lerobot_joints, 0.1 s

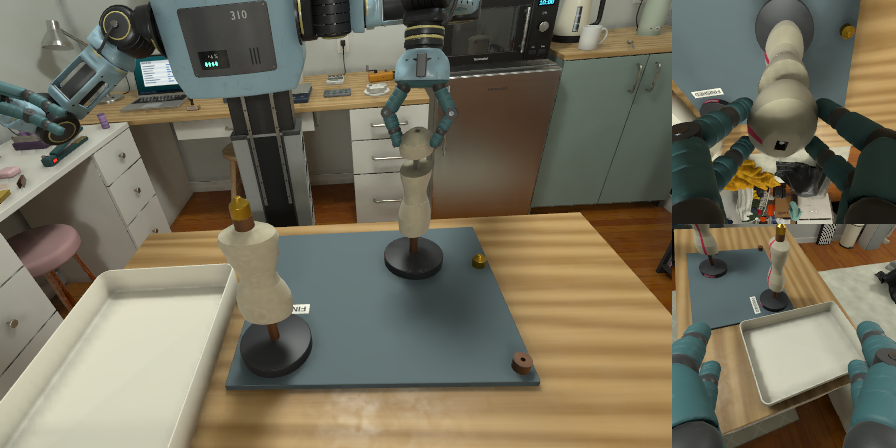R joints 25 48 8 108 -83 88 -134, 496 -255 1158, 40 75 -52, 91 -39 13, 112, tips 19 -66 131, 19 66 131, -19 66 131, -19 -66 131. L joints 92 85 -82 115 90 -81 -73, 463 362 1072, 30 -8 -95, 24 97 -1, 45, tips 19 30 130, 19 -31 131, -19 -33 131, -19 26 131. Torso joints 734. Base. Camera 1058 240 1322, -82 -4 -56, 1 100 -9
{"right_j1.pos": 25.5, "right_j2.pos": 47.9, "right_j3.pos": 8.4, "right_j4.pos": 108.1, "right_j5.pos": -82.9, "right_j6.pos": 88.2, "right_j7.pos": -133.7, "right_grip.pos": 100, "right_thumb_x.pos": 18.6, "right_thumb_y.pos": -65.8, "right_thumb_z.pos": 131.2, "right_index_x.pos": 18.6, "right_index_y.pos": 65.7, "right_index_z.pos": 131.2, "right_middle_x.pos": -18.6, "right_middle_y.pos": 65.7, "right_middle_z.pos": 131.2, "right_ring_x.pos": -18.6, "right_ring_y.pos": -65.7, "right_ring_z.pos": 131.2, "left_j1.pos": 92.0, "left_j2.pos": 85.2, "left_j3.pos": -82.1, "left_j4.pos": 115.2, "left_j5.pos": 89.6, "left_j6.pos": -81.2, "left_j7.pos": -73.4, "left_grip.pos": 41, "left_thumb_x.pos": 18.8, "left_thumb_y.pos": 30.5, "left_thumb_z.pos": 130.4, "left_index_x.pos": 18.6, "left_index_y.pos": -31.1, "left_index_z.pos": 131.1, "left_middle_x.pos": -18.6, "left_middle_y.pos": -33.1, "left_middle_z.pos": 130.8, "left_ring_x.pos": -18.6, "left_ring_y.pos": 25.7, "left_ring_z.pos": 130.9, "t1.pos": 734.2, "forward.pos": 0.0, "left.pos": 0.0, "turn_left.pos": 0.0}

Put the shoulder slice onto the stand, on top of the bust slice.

{"right_j1.pos": 25.4, "right_j2.pos": 47.9, "right_j3.pos": 8.4, "right_j4.pos": 108.1, "right_j5.pos": -82.9, "right_j6.pos": 88.2, "right_j7.pos": -133.7, "right_grip.pos": 100, "right_thumb_x.pos": 18.6, "right_thumb_y.pos": -65.8, "right_thumb_z.pos": 131.2, "right_index_x.pos": 18.6, "right_index_y.pos": 65.7, "right_index_z.pos": 131.2, "right_middle_x.pos": -18.6, "right_middle_y.pos": 65.7, "right_middle_z.pos": 131.2, "right_ring_x.pos": -18.6, "right_ring_y.pos": -65.7, "right_ring_z.pos": 131.2, "left_j1.pos": 91.2, "left_j2.pos": 85.5, "left_j3.pos": -82.5, "left_j4.pos": 115.6, "left_j5.pos": 89.1, "left_j6.pos": -80.1, "left_j7.pos": -73.4, "left_grip.pos": 27, "left_thumb_x.pos": 19.0, "left_thumb_y.pos": 16.0, "left_thumb_z.pos": 127.6, "left_index_x.pos": 18.6, "left_index_y.pos": -9.7, "left_index_z.pos": 124.9, "left_middle_x.pos": -18.6, "left_middle_y.pos": -10.9, "left_middle_z.pos": 125.4, "left_ring_x.pos": -18.6, "left_ring_y.pos": 7.6, "left_ring_z.pos": 125.8, "t1.pos": 734.2, "forward.pos": 0.0, "left.pos": 0.1, "turn_left.pos": 0.0}
